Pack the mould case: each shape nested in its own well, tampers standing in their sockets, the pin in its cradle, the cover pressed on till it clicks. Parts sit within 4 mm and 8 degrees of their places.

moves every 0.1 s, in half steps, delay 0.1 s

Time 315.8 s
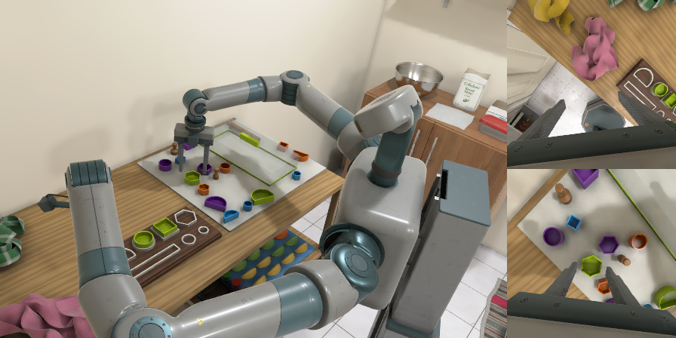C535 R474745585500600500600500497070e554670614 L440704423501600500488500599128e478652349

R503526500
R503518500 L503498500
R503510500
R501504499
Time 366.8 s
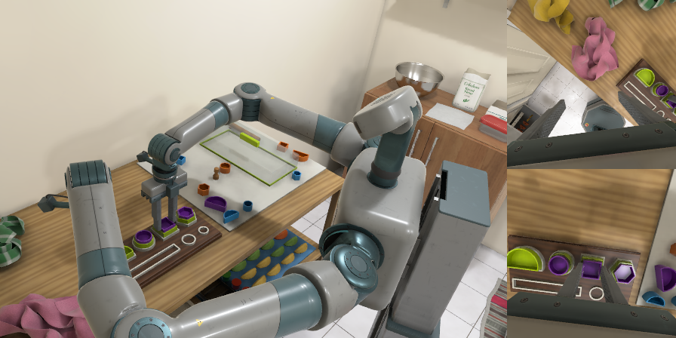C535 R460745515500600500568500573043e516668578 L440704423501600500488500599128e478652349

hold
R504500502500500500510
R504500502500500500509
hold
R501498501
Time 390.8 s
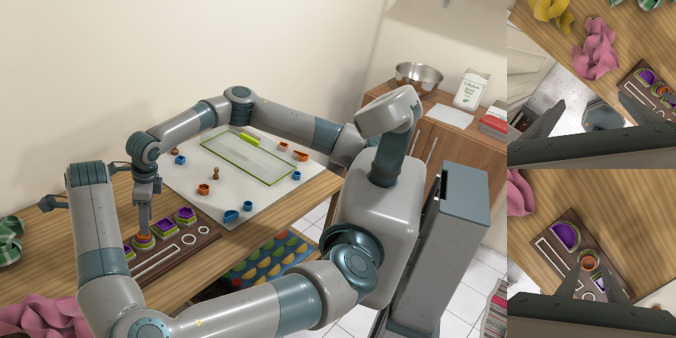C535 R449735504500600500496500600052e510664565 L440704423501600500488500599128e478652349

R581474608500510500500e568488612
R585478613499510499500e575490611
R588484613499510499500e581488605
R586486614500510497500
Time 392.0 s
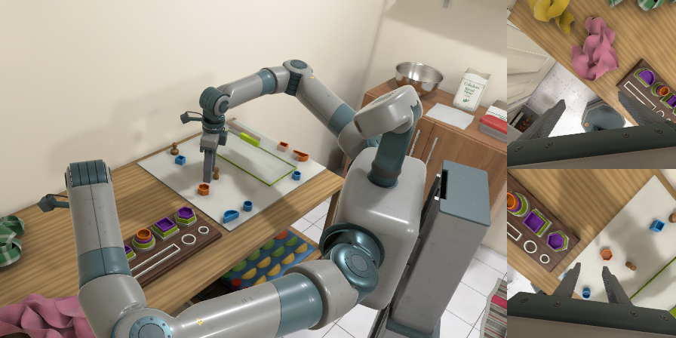C535 R491727560499600500514500599052e556660615 L440704423501600500488500599128e478652349

R586494614501510499500
R585494613501510499500
R585494613500510500500e624512534
R586496611501510499500e620514527
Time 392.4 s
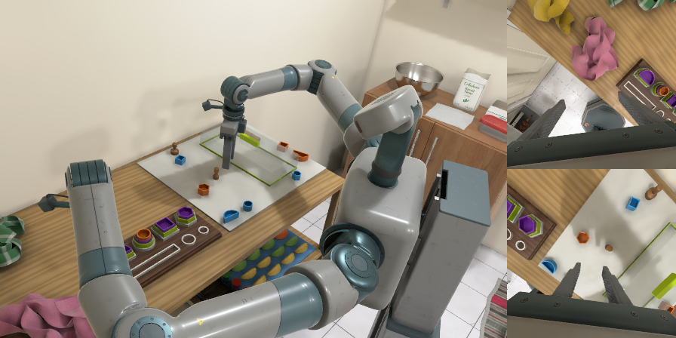C535 R505727579499600500519500598052e578662624 L440704423501600500488500599128e478652349

R588498613501512499500e618514520
R585500613501512499500e616516514
R585500613501510499500
R585502613501510499500
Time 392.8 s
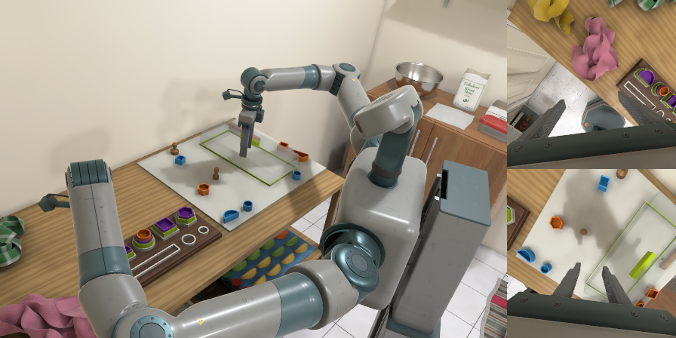C535 R519726598499600500526500597052e600664628 L440704423501600500488500599128e478652349

R585504613501510499500
R585508613500510500500
R586510611500510500500
R586514611501510499500
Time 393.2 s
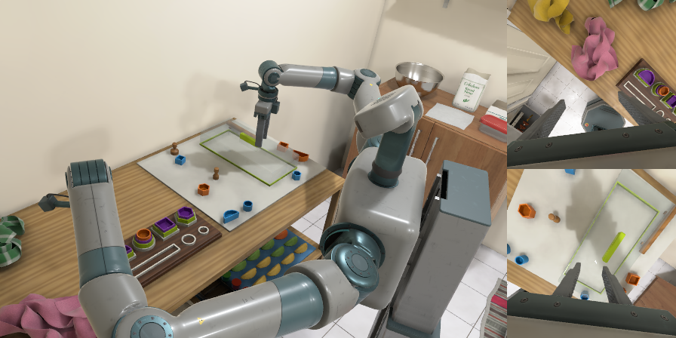C535 R534727618500600499531501595052e618668628 L440704424501600500488500599128e478652349

R585520610503512500500
R581528608503510500500
R578540603503510500500
R571550592501510499500
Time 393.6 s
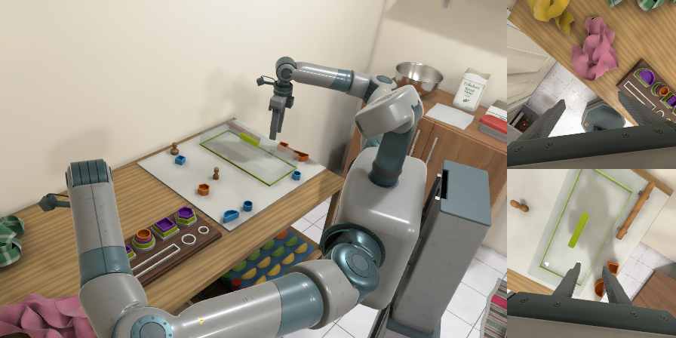C535 R548731637499600499537501593052e632671626 L440704424501600500488500599128e478652349

R553556568501510499500
R534556542
R516538520503504500500
hold
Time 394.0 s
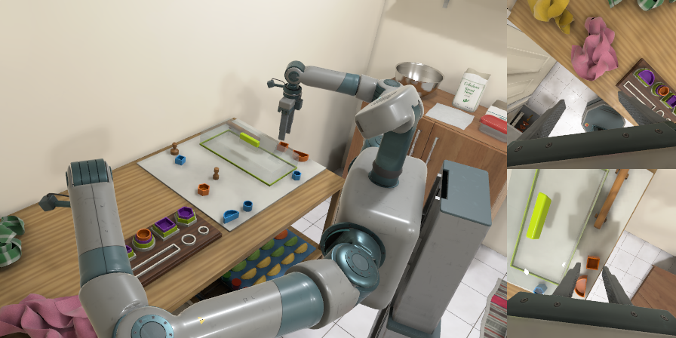C535 R558740650500600499542501591052e639673624 L440704424501600500488500599128e478652349

hold
hold
hold
hold
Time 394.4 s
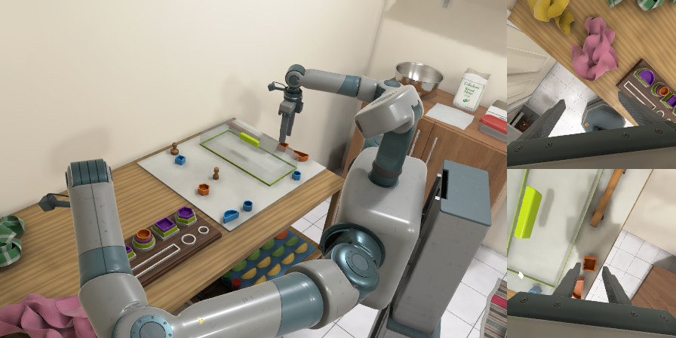C535 R558743651500600500543500590052e639674624 L440704424501600500488500599128e478652349

R499498496
hold
hold
hold
R502498496
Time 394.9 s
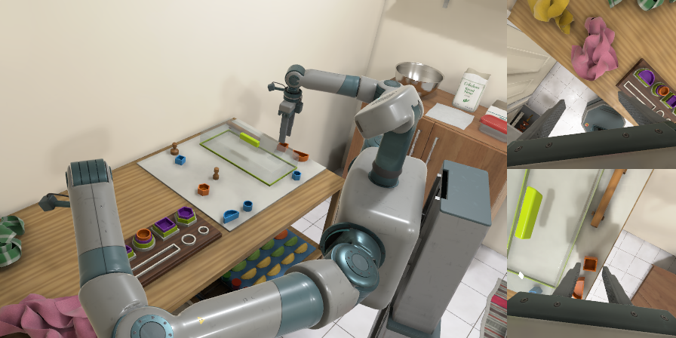C535 R558743651500600500543500590052e639674624 L440704424501600500488500599128e478652349

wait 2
R499508496
R497520494500502500500
R496528496
R497530497
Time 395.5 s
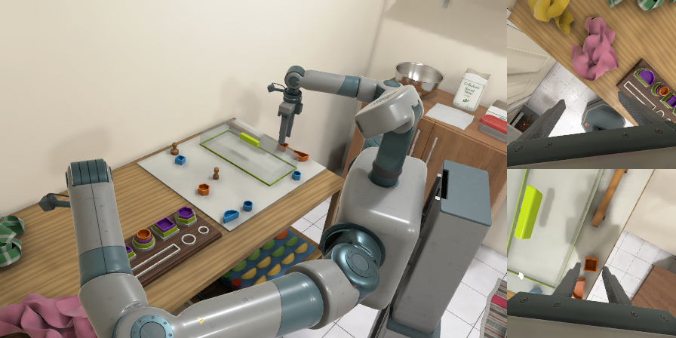C535 R558744650500600500543500590052e639674624 L440704424501600500488500599128e478652349

R500526497
R500522497
R500514497
R500508497
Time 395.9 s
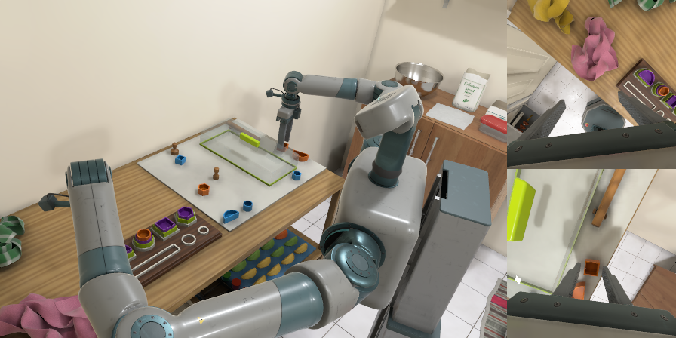C535 R558749650500600500543500590052e638674624 L440704424501600500488500599128e478652349

R501504499
R501500499
hold
R501498499500500500460
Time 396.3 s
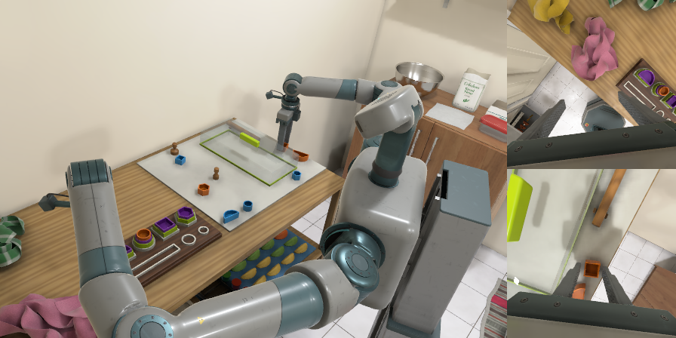C535 R557751650500600500543500590052e638674624 L440704424501600500488500599128e478652349

R501498499500500500460
R501498499500500500464
hold
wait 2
R500470497
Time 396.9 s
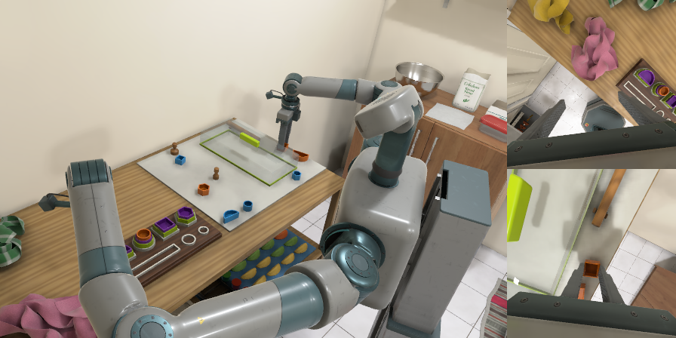C535 R557751650500600500543500590035e638674624 L440704424501600500488500599128e478652349

R499438496500502500500
R493402487500504500500
R488384476500506500500
R473388457500506500500
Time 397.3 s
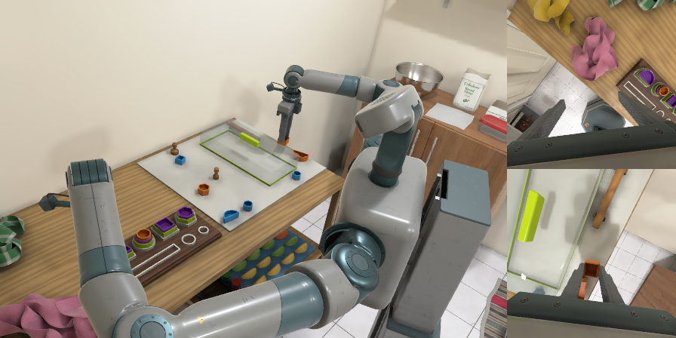C535 R557740649500600500545500589035e639673624 L440704424501600500488500599128e478652349

R461404438500506500500
R444432418499506499500e449480513 Le498500504
R435458402499506499500
R424478390499506499500
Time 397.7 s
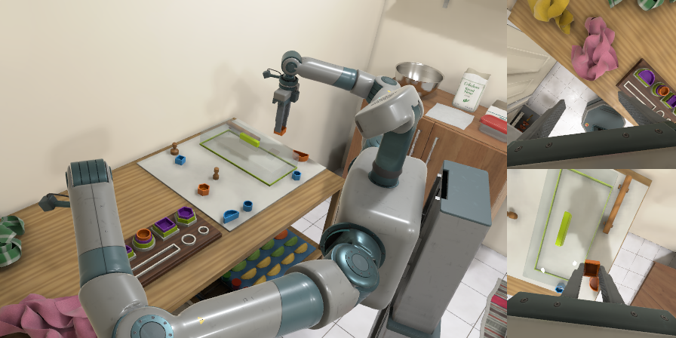C535 R549726639500600500548500588035e634671625 L440704424501600500488500599128e478652349

R420492383500506500500
R420500383499506501500
R422502383499506501500
R421502385499506501500
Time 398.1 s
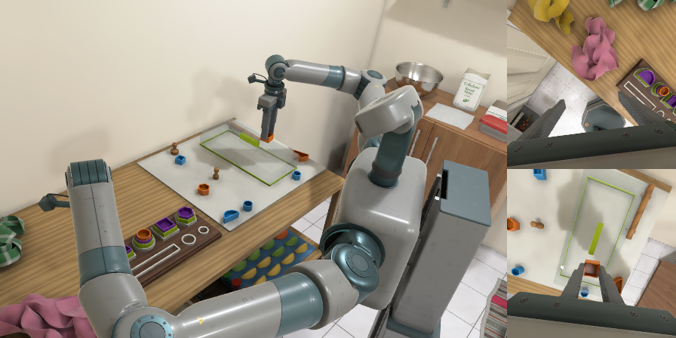C535 R536724620500600501551499586035e621668627 L440704424501600500488500599128e478652349

R422504383e394478501
R420504383499506501500
R420502383499506501500
R421502385499506501500
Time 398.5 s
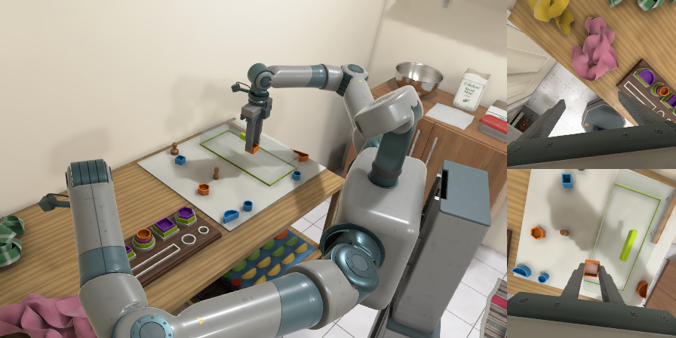C535 R522725600500600501554499584035e604665628 L440704424501600500488500599128e478652349

R421502385499506501500
R421502385499506501500e375482473
R421502385499506501500e372480464
R421502385499506501500
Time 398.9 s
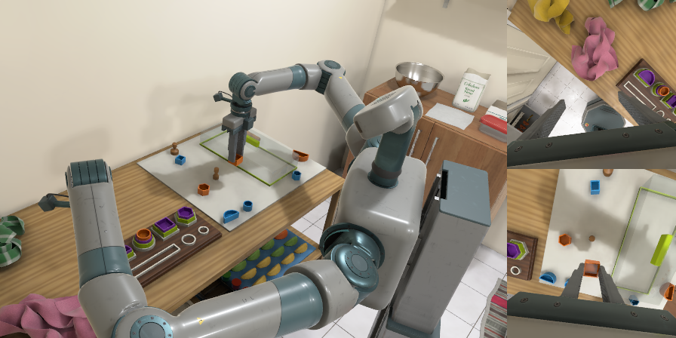C535 R508726581500600501557499582035e583662625 L440704424501600500488500599128e478652349

R422504386499506501500
R422504386499506501500
R422506386499506501500
R421506385e380494429
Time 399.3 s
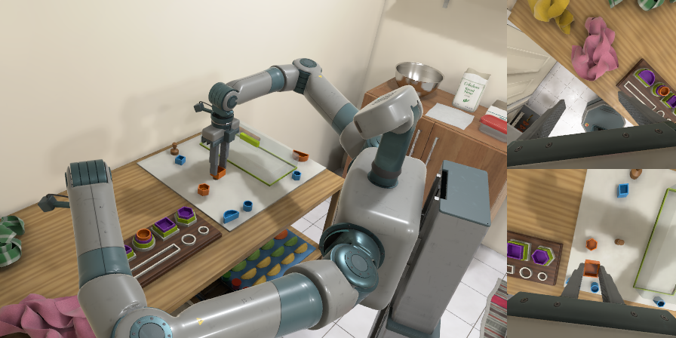C535 R494727562500600500560500580035e562659617 L440704423501600500488500599128e478652349

R421506385499506501500e386492423
R422508386
R422508386500506503500
R424512388500506503500
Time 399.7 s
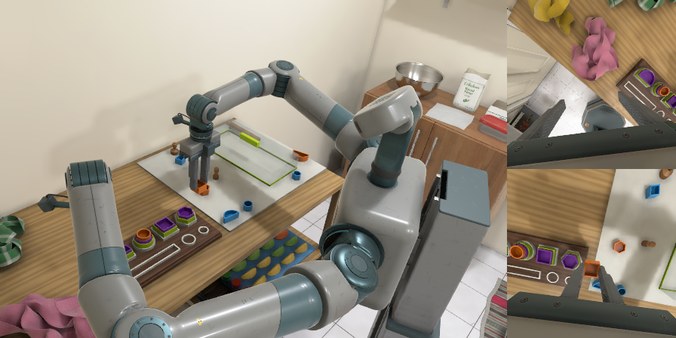C535 R480728542501600500563500578035e542658605 L440704423501600500488500599128e478652349

R422514389500506503500
R426520393499506501500
R431524401499506501500e423514405
R448530422
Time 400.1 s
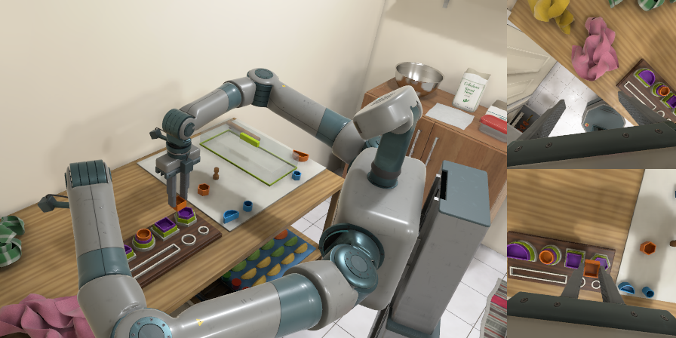C535 R466731523501600500566500576035e525660588 L440704423501600500488500599128e478652349

R463532447500504503500
R482526473
hold
hold
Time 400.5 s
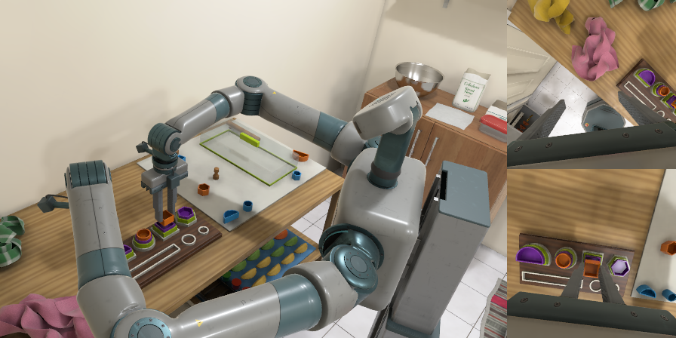C535 R460736514500600500567500574035e517662578 L440704423501600500488500599128e478652349

hold
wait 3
R503498503
R504498504
hold
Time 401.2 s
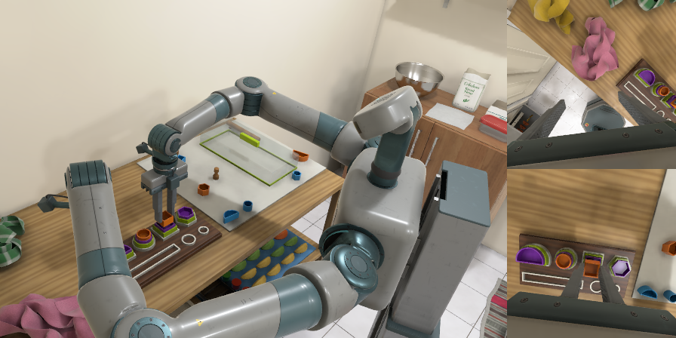C535 R460736514500600500567500574035e517663578 L440704423501600500488500599128e478652349

hold
hold
R504502502
R503506503
R503510503
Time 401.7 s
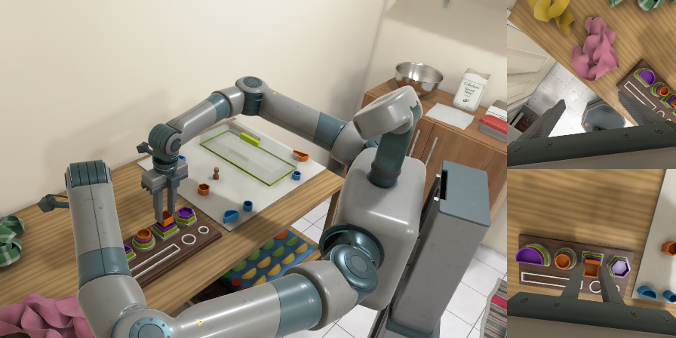C535 R460737514500600500567500574035e517663578 L440704423501600500488500599128e478652349

R501512501
R503516500
R503518500
R503518500
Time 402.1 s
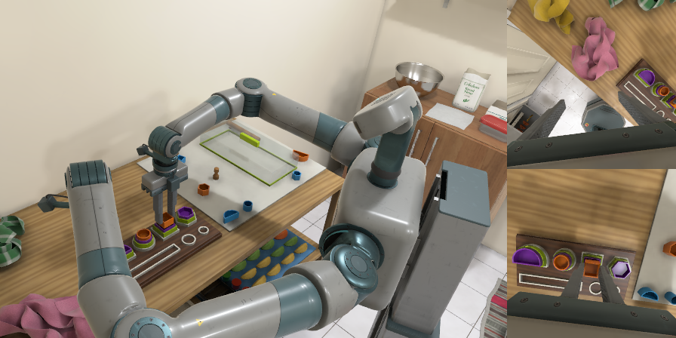C535 R460739515500600500567500574035e517664578 L440704423501600500488500599128e478652349

R503516500
R503512500
R501510501
hold
